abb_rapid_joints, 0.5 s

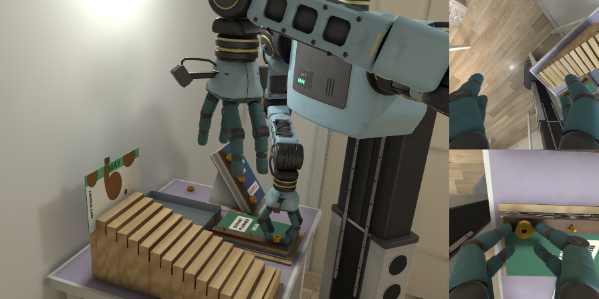R joints -27 38 -59 128 -6 -83 109, 99 -112 62, 1 0 -100, 74 -67 1, 33, tips 18 -25 131, 19 25 131, -19 23 131, -19 -23 130. L joints 98 58 -80 115 -79 103 -32, 415 218 443, 0 0 -100, 0 -100 0, 112, tips 19 66 131, 19 -66 131, -19 -66 131, -19 66 131. Torso joints 852. Base. Camera 681 778 663, -39 -86 -33, -92 40 6
T_ROB_R: MoveAbsJ [-26.8,38.3,-58.8,128.2,-6.3,-82.8,108.5], vmax, fine, tool0;
T_ROB_R: g_MoveTo 33.4;
T_ROB_R: Set_thumb [18.5,-24.9,131.3];
T_ROB_R: Set_index [18.6,24.7,131.2];
T_ROB_R: Set_middle [-18.6,22.8,130.6];
T_ROB_R: Set_ring [-18.6,-22.8,130.5];
T_ROB_L: MoveAbsJ [98.0,58.2,-79.9,115.0,-78.8,103.5,-31.5], vmax, fine, tool0;
T_ROB_L: g_MoveTo 111.7;
T_ROB_L: Set_thumb [18.6,66.1,131.0];
T_ROB_L: Set_index [18.6,-66.1,131.0];
T_ROB_L: Set_middle [-18.6,-66.1,131.0];
T_ROB_L: Set_ring [-18.6,66.1,131.0];
Set_torso [851.9];
Set_base [0.0,0.0,0.0];

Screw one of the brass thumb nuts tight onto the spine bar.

T_ROB_R: MoveAbsJ [-4.7,44.2,-75.8,127.6,5.1,-83.5,49.1], vmax, fine, tool0;
T_ROB_R: g_MoveTo 33.1;
T_ROB_R: Set_thumb [18.5,-24.8,131.2];
T_ROB_R: Set_index [18.6,24.4,131.1];
T_ROB_R: Set_middle [-18.6,23.7,130.8];
T_ROB_R: Set_ring [-18.6,-23.8,130.6];
T_ROB_L: MoveAbsJ [97.9,58.2,-80.0,115.1,-78.9,103.4,-31.5], vmax, fine, tool0;
Set_torso [852.8];
Set_base [0.0,0.2,0.0];
